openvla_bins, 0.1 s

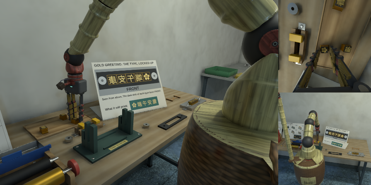R -293 111 895, -6 95 30, -90 -18 40, 34. Base. Camera 1229, 6 -95 -30

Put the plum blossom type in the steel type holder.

128 128 128 128 128 128 31 128 128 128
